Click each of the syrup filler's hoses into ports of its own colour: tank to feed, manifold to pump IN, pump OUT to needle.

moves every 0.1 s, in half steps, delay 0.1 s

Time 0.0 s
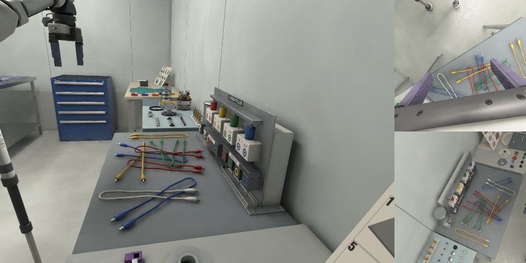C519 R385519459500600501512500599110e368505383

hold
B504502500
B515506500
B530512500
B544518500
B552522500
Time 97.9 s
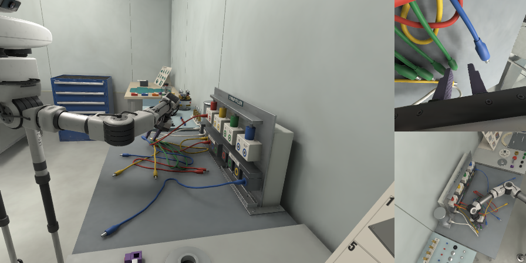C519 R444608517455588517415464462029e439565423

R502518496522486466500
R501520492522486466500
R503522490518488468500e484510449
R502520493511492479500
R503512498504496492471
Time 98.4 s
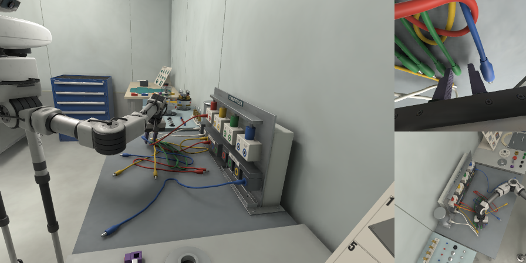C519 R444612515480593530414498449029e435567411

R505502504
R508500504
R505500504
hold
hold
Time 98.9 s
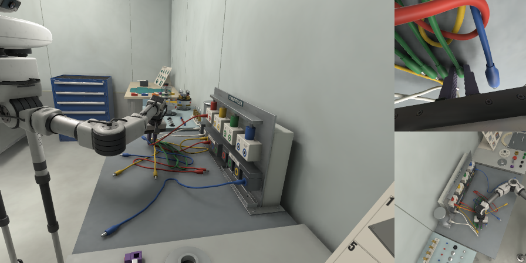C519 R445613516481593530415500448013e435568411

R500500500
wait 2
R500494500
R500486500
R502474499500502500500
R505460496501506502500
R509442488503514500500
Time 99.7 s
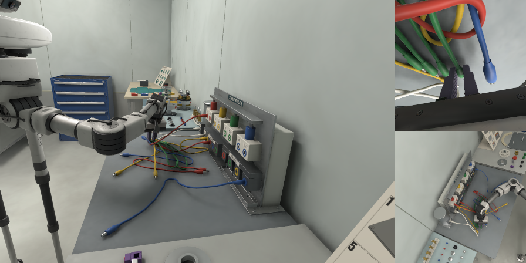C519 R445610516481593531414500448013e435567411

R515426481503520500500e495460476
R522410473504530502500e490452467
R528398468505538504500
R534392459507546502500
R538390454507550500500e475446451
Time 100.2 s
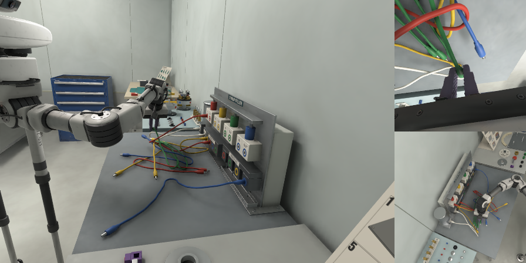C519 R450590510487592537405500468013e433557405

R539386452507554500500e472436453
R539384452507554500500e471432462
R540394454509556498500e469440463
R541408451509556498500e468446464
R542434450508556497500e465458461
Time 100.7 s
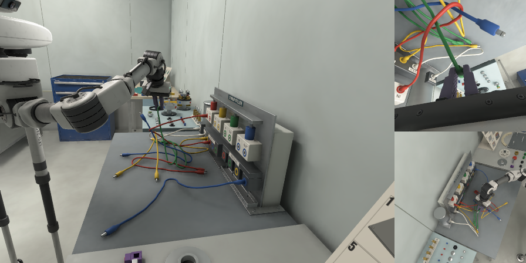C519 R461561498507589545401500515013e426542393

R544462449508558497500e466466466
R545492448506560495500e464480460
R546516445508560494500e464488460
R545538443507560492500
R545552443506560491500
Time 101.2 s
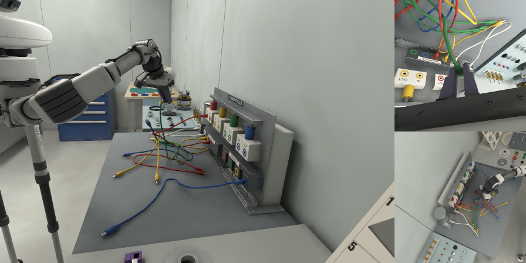C519 R472553484533585542422499562013e417535384

R546556445504560492500
R547558449504556492500
R547558456502548493500e496500495
R547560466502540493500e505506504
R550558480501530494500e515510513
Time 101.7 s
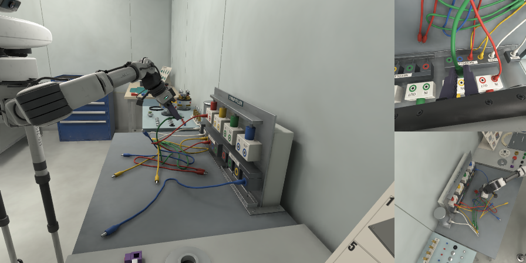C519 R484567471555580523461500592013e413536378

R551560491500520497500e522522516
R553562500500512497500e527526522
R552562505
R551560511
R549558511
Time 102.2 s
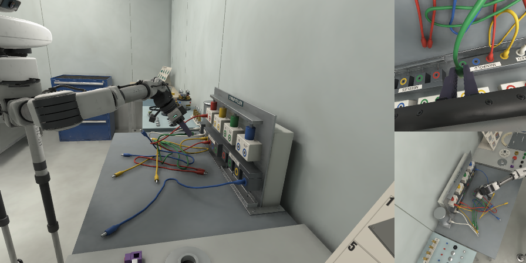C519 R497583469560579514478500597013e418541382

R546554510
R541548511e521522524
R534540509
R530534507
R524526505
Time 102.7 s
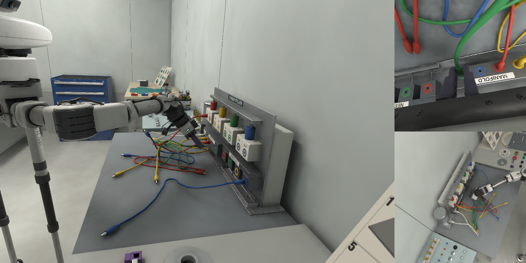C519 R508597472560579514478500597013e424549388

R515520503
R510512503
R508506501
hold
R500502500
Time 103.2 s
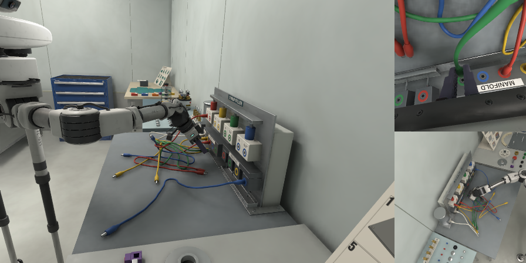C519 R513602473560579514478500597013e426552391

hold
hold
hold
hold
hold
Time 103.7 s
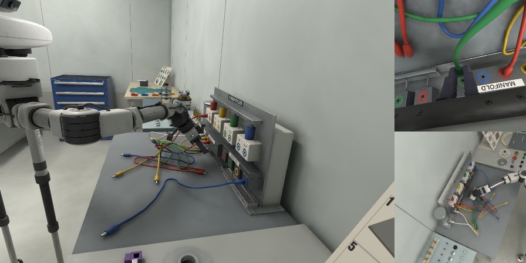C519 R513602473560579514478500597013e426552390

hold
hold
hold
hold
hold
